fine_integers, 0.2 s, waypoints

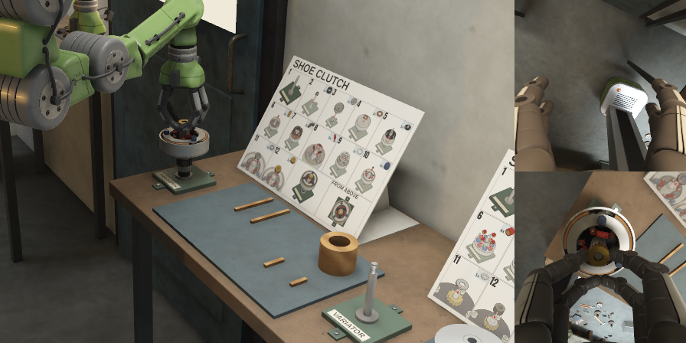R 486 32 149, 0 -2 -100, 64 -77 2, 22, tips 19 -21 146, 18 17 146, -18 6 142, -18 -6 142. L 442 439 168, 0 0 -100, 34 -94 0, 126, tips 18 74 147, 18 -74 147, -18 -74 147, -18 74 147. Base. Camera -272 -1279 762, 54 73 -43, 82 -57 5
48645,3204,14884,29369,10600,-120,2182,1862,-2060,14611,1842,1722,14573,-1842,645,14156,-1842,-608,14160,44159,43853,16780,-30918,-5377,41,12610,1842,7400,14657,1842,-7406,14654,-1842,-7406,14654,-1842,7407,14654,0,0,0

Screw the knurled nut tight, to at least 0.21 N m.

48298,4630,14999,31071,-3296,-203,732,1865,-614,14091,1842,46,13938,-1842,226,13934,-1842,-147,13968,44161,43838,16785,-30917,-5376,42,12610,1842,7400,14657,1842,-7408,14654,-1842,-7408,14653,-1842,7408,14654,-16,-33,-1
